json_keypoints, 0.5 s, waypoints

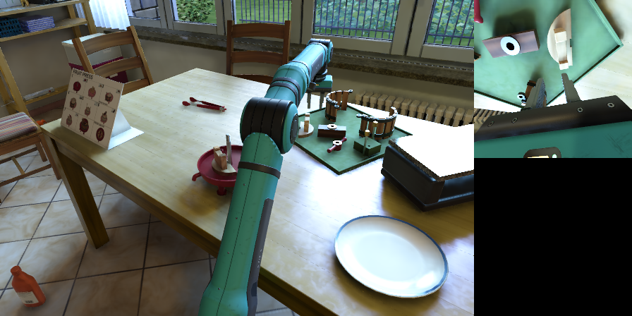R 882 543 885, 12 12 -98, -71 70 0, 34. Camera -28 -317 1431, 44 72 -54, 83 -56 -6
{"arm": {"points": [867.0, 528.3, 1003.4, 900.9, 524.1, 885.3, 862.7, 561.8, 885.1]}}

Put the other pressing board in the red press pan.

{"arm": {"points": [804.2, 505.6, 997.0, 838.5, 500.2, 879.0, 801.8, 539.4, 878.8]}}
